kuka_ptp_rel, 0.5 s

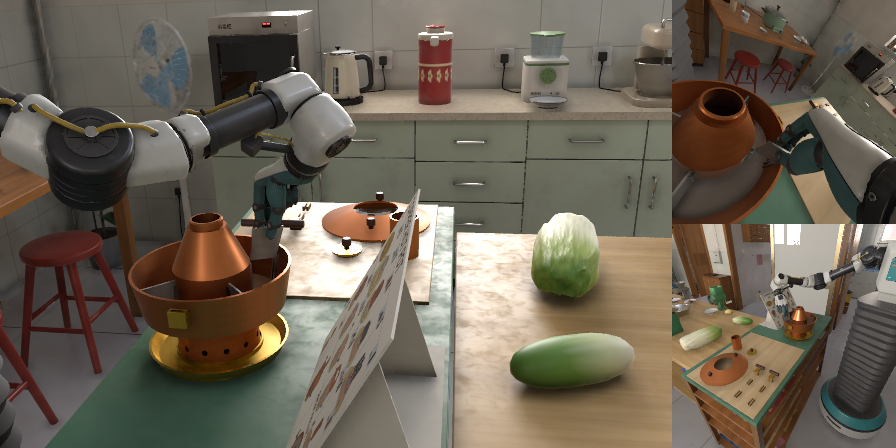R joints 23 54 69 92 -96 -70, 409 -485 179, -9 15 -98, 48 87 9, 0, tips 15 40 124, 25 52 126, 5 54 125, -10 43 56, -22 41 51. Torso joints 444. Base. Camera -392 -1099 567, 80 48 -36, 50 -86 -4

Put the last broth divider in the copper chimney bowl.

PTP_REL {A1 -3.45, A2 1.11, A3 2.78, A4 1.53, A5 3.24, A6 -0.33}
SET_thumb({thumb_x 0.2, thumb_y -1.3, thumb_z 0.1})
SET_index({index_x -0.4, index_y -1.4, index_z -0.7})
SET_middle({middle_x 0.2, middle_y 1.0, middle_z 0.2})
